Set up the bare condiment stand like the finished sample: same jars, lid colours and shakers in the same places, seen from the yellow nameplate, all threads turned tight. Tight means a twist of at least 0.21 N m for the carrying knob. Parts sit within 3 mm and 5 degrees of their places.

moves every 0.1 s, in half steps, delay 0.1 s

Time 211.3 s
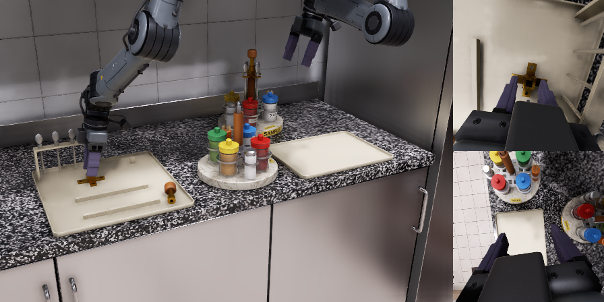C523 R553596643468593481448500585080e598556572 L406664588481598491458500591039e463557536

L500522500
L500506500
hold
L500500500500500500476
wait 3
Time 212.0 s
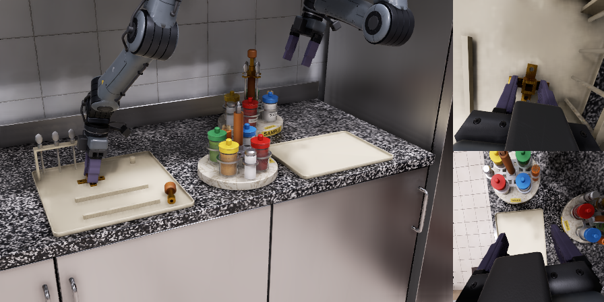C523 R553596643468593481448500585080e598556572 L406668588481598491458500591039e462557540

hold
hold
hold
hold
L500482500
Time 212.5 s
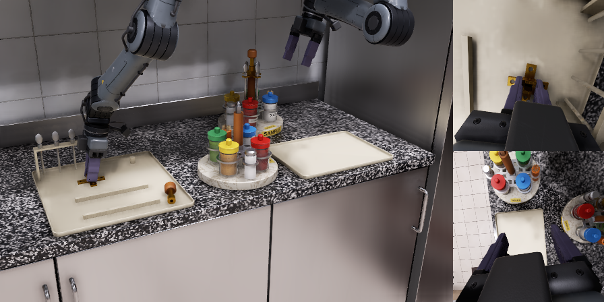C523 R553596643468593481448500585080e598556572 L406668588481598491458500591024e462557540

L504460499500502500500
L519442504500510500500
L543430509500520500500
L571432513500530500500
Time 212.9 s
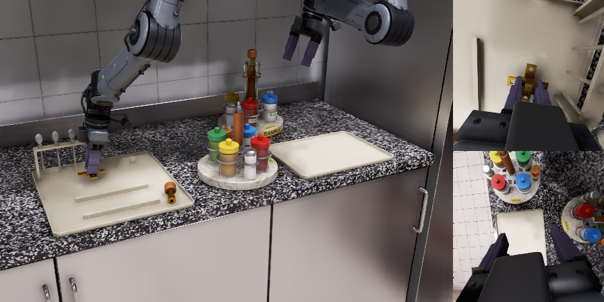C523 R553596643468593481448500585080e598556572 L408660589481598492461500592024e465557534

L591440514500542500500e523486429
L602444518500546500500e511482432
L602444518500546500500e505480441
L604444518500546498500e499480451
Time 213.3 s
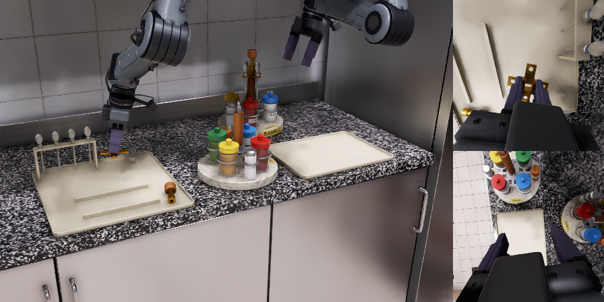C523 R553597643468593481448500585080e598556572 L426645592479598498489500599024e470554518

L604444518500546498500
L603444520500548500500
L603444520500548500500
L602446518500546498500
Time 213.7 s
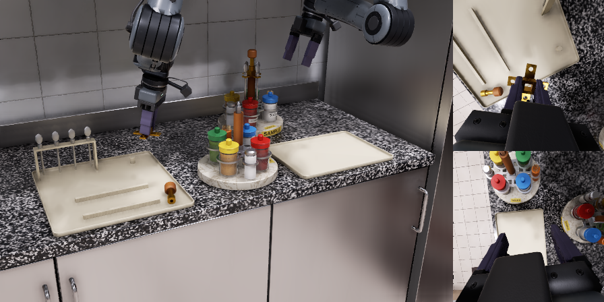C523 R553596643468593481448500585080e598556572 L449633596480598505525500597024e467549508

L604446518500546498500
L604444518500546500500
L602444518500546500500
L602444518500546498500
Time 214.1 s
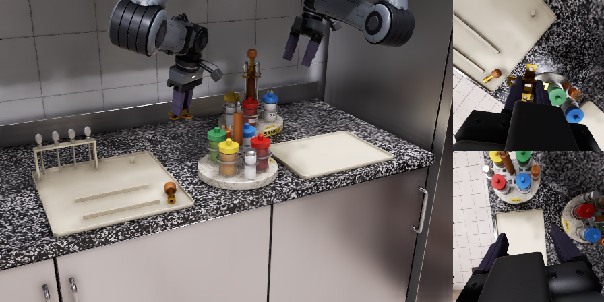C523 R553596643468593481448500585080e598556572 L473620599483598512557500582024e458546509

L605444519500546498500
L604446518500546500500
L600452516500544500500
L585482514500536498500
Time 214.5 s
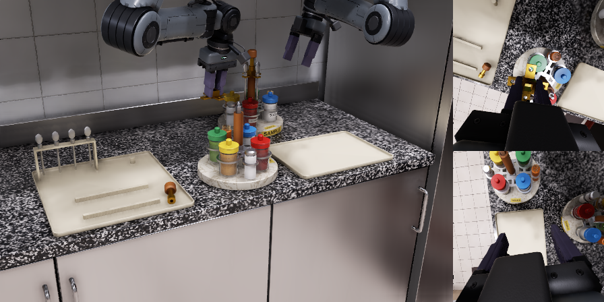C523 R553596643468593481448500585080e598556572 L495607603488598517582500557024e455549518

L564516510500528498500
L534532507500516500500
L513532503500506500500
L504520499
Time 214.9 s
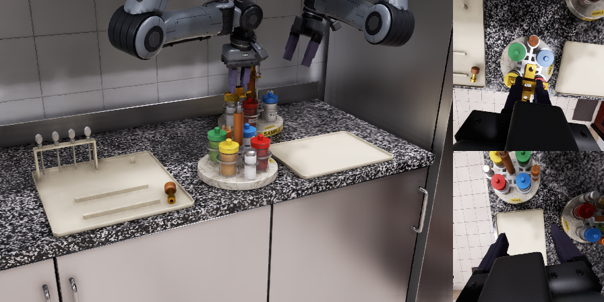C523 R553596644468593481448500585080e598556572 L510608606492598519593500538024e455552528

hold
hold
hold
L498502500
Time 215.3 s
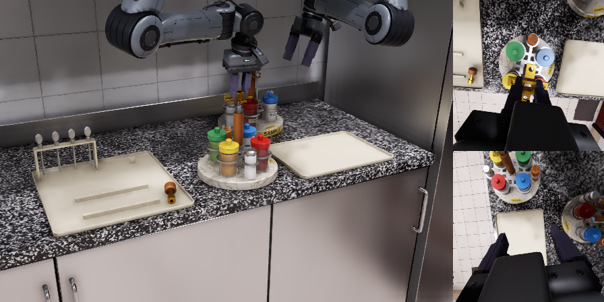C523 R553596643468593481448500585080e598556572 L510611605492598519593500537024e454552529

L500506502
L500508502
L500510500
L500510500
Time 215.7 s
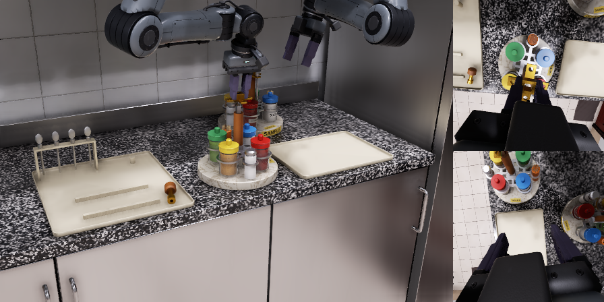C523 R553596644468593481448500585080e598556572 L510612606492598519593500537024e453552530

L500510500
L500510500
L500510500
L500510500
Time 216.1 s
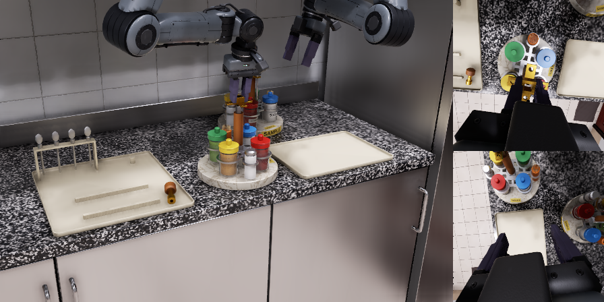C523 R553596643468593481448500585080e598556572 L510615606492598519593500537024e452552532

L500510500
L500510500
L500506500
hold
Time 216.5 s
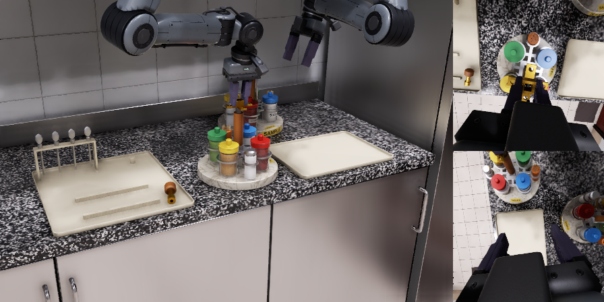C523 R553596643468593481448500585080e598556572 L510617606492598519593500537024e451551534

hold
L502508498
L502518498
L502518498
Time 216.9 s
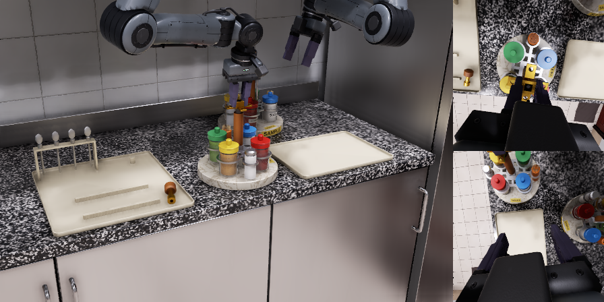C523 R553596644468593481448500585080e598556572 L510618606492598519593500537024e450551535

L502514498
hold
hold
hold
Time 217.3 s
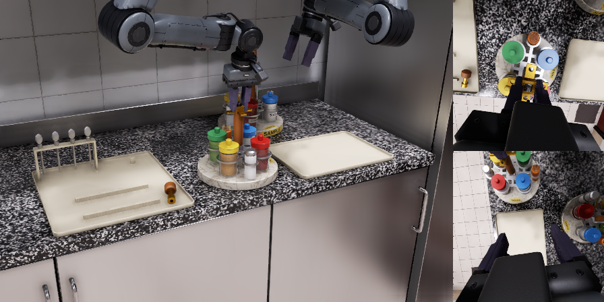C523 R553596644468593481448500585080e598556572 L510621606492598519593500537024e449551537

L500500498498500500510
L500500498498500500508
L502500498500500500500
hold
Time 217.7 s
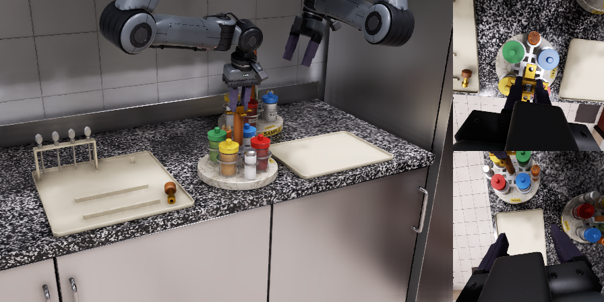C523 R553596644468593481448500585080e598556572 L510621606492598519593500537024e450551536

hold
hold
L500490500
L500472502
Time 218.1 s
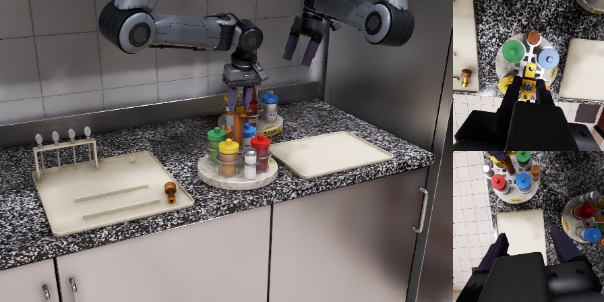C523 R553596643468593481448500585080e598556572 L510621606492598519593500537032e449551536

L490452502502496500500
L473434500502490500500
L439446495500480502500e526494435
L406482492501466504500e503482442
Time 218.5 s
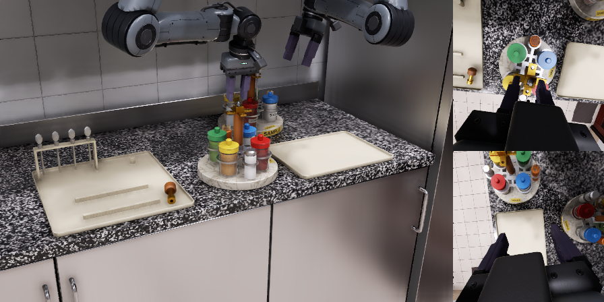C523 R553596644468593481448500585080e598556572 L507611606492598519591499540032e453551528

L384506495503458505492e487476450
L380512494503456505500e495478450
L383512491503456503500
L383512491503456503500
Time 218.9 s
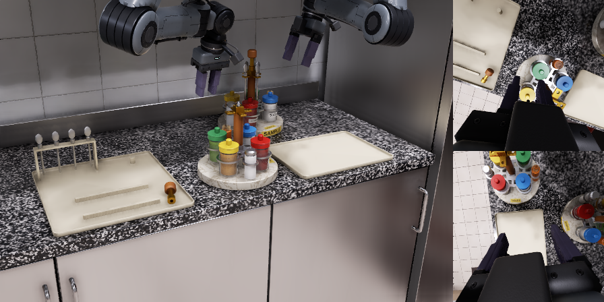C523 R553596643468593481448500585080e598556572 L484610604484597517576501565032e454547515

L382514494503456503500
L382512496502456502500
L382512494502456500500
L384514493502456498500
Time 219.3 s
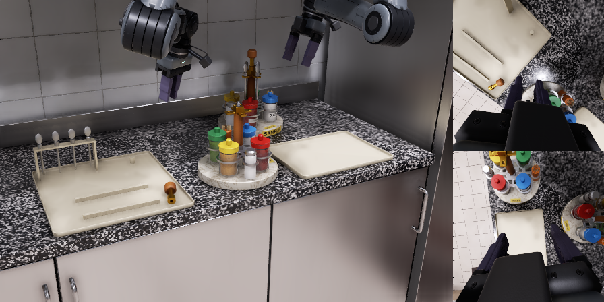C523 R553596643468593481448500585080e598556572 L458612602478597512550501587024e468548507

L384514493501456496500
L384512493501456494500
L386512495500458492500
L388514496502458489500
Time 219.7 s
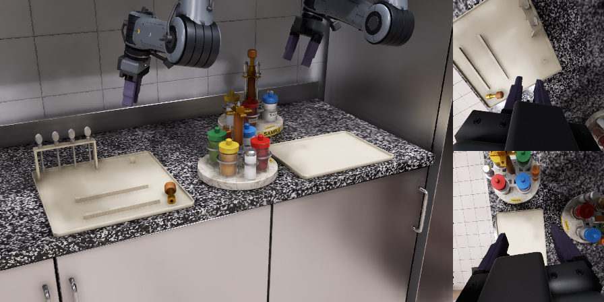C523 R553596643468593481448500585080e598556572 L432616600479598505518499598024e486556519

L388514496503456487500
L388514496503456485500
L389512498501458485500
L389512498501458485500
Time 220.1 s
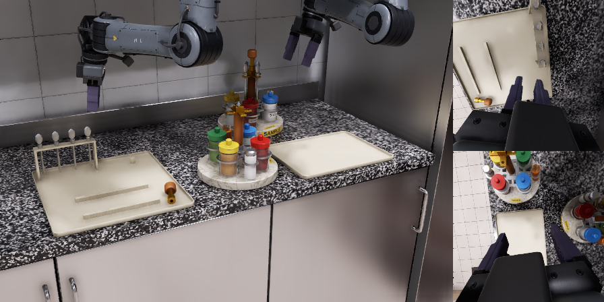C523 R553596643468593481448500585080e598556572 L407619598488599501484498599024e483561542

L400518500503460487500
L420528502502468489500
L447536500501480494500
L474536502502490498500e460486505
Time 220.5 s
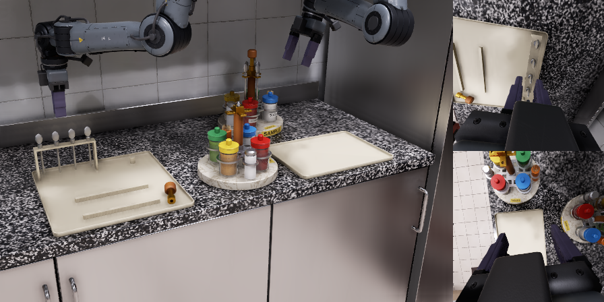C523 R553596643468593481448500585080e598556572 L385624597499600500456500590024e465557556

L494528501e481494496
Le496498499
hold
L500500502
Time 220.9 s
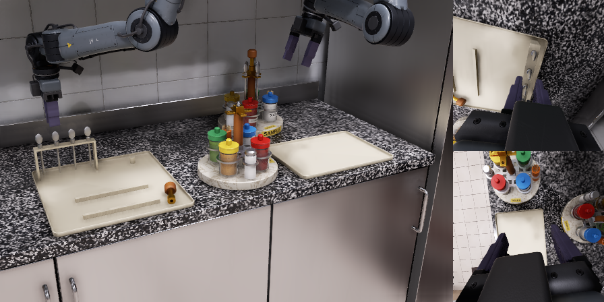C523 R553596643468593481448500585080e598555572 L382630597501600500452500588024e460556557

hold
L500508500
L500520500500498500500
L502532500
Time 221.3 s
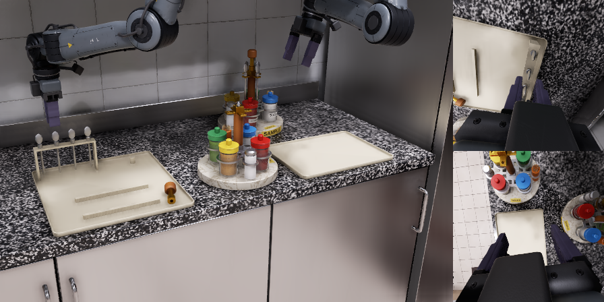C523 R553596643468593481448500585080e598555572 L382630597500600500452500588024e460555557

L500542500
L500542500
L500532500
L500520500
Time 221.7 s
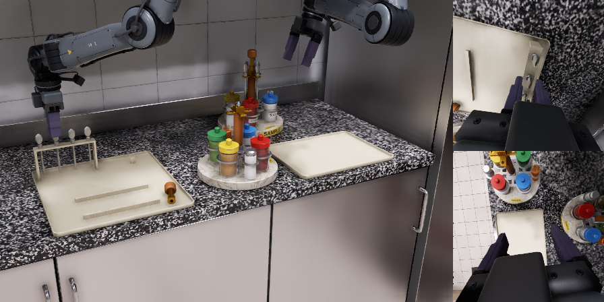C523 R553596643468593481448500585080e598555572 L382639597500600500451500587024e457554557

L500508500
hold
hold
L500500500500500500476
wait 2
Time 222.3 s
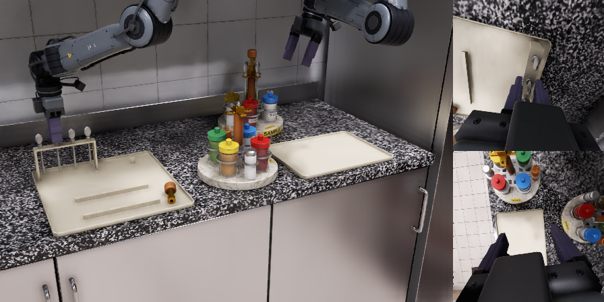C523 R553596643468593481448500585080e598555572 L382642597500600500451500587024e456554557

hold
hold
hold
hold
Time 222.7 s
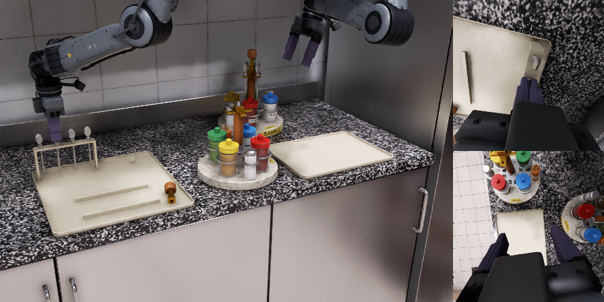C523 R553596643468593481448500585080e598555572 L382641597500600500451500587006e456554557

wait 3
L500480500
L500456500
L500430500
L502406500
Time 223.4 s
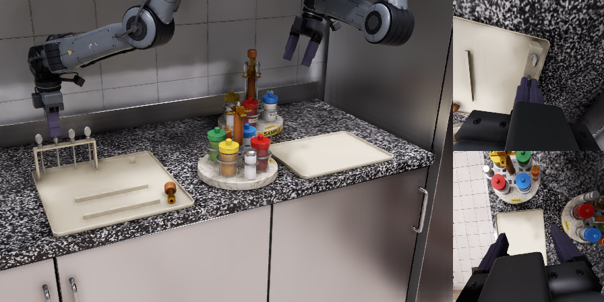C523 R553596643468593481448500585080e598555572 L382637597500600501451500587006e458555557

L502388500
L506382501500502500500
L526390508498510502500
L554404514497520507500
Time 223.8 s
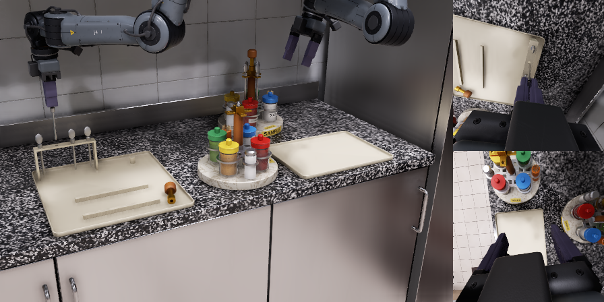C523 R553596643468593481448500585080e598555572 L382613597499600501452499588006e464557558

L584434520498530511500
L606464523497538513500e586518474
L614482525497542513500
L615486527497544515500
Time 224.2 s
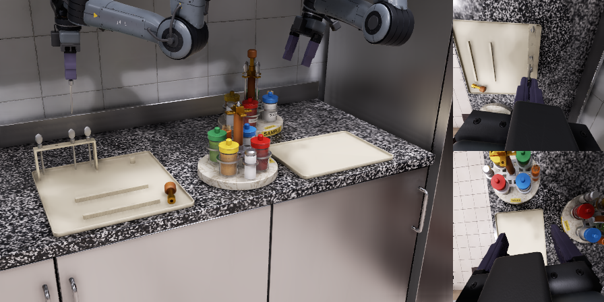C523 R553597643468593481448500585080e598556572 L399597601491600500472497596006e479560556

L617488529497544515500
L617490529499544515500
L618488531499544515500
L618488531499544515500e489488423
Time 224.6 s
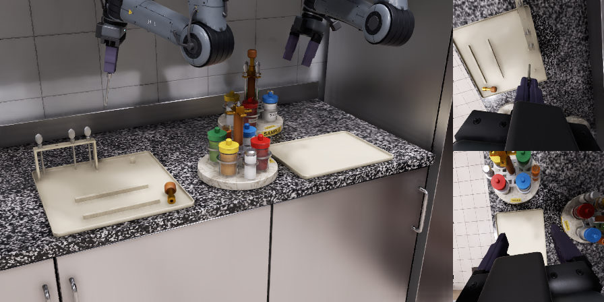C523 R553596644468593481448500585080e598556572 L425594607479598503505498600006e492561540

L618488533499544515500e463488435
L620488530497544513500e444488453
L620490524496544511500e452492476
L623490519495544507500e473498498
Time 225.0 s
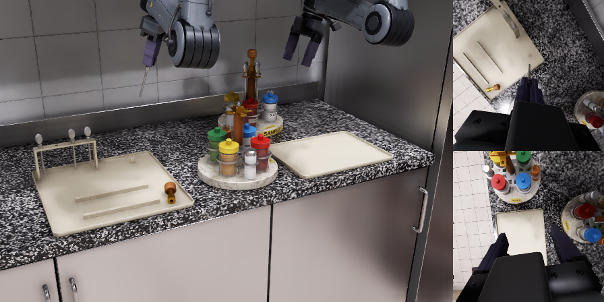C523 R553597643468593481448500585080e598556572 L451590613469595510537502593006e483558525

L628490512492544500500
L628490504488544492500
L630492493485544487500
L629492483482544482500
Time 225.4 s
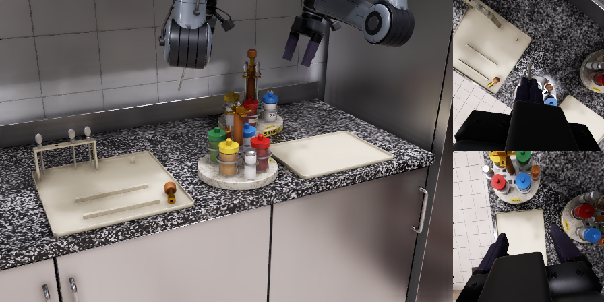C523 R553596644468593481448500585080e598556572 L478588616472595515565507575006e484558525

L628490475480544476500e612490497
L623494472480542474500e610482498
L601512475481534480500e575482497
L574530481486524485500e538488498
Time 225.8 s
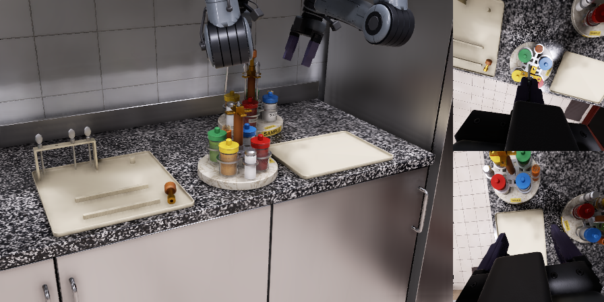C523 R553596643468593481448500585080e598556572 L506586611492599507587503548006e506556525

L543540490492514492500e509496496
L518538496497506497500
L502522500
hold
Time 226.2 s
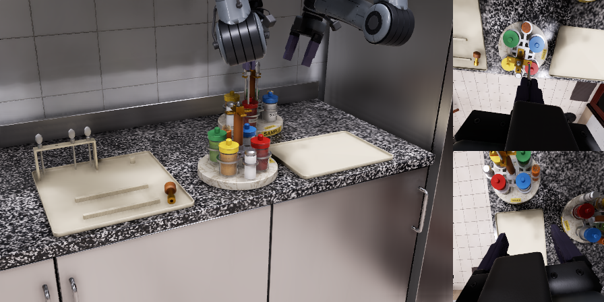C523 R553596643468593481448500585080e598555572 L517593609500600500593500537006e509555525

hold
hold
L500502500
L500504498498498502500
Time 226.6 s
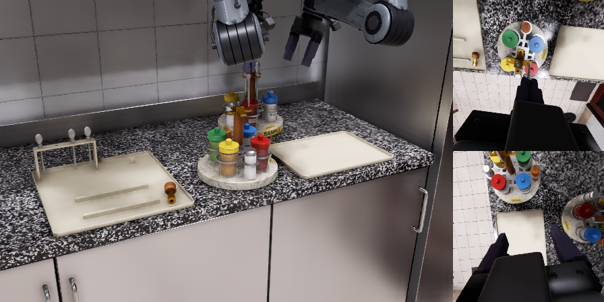C523 R553596643468593481448500585080e598555572 L517594608500600500593500537006e509555524

L500508498497498505500
L502510500
L500510500
L500510500
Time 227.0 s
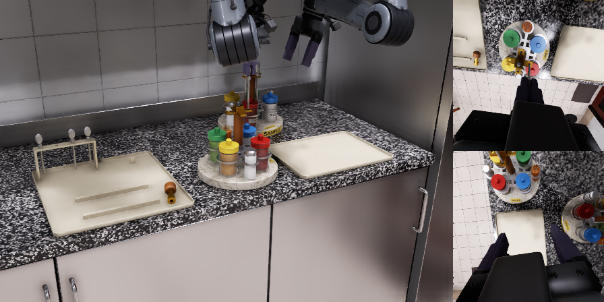C523 R553596643468593481448500585080e598555572 L517596608498600499593502538006e507556525

L500506500
hold
hold
L500518500
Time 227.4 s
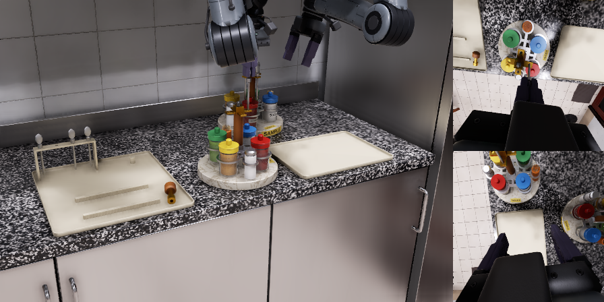C523 R553596643468593481448500585080e598555572 L517597608498600499593502538006e506556525

L500536500
L498550500
L500558500
L500558500
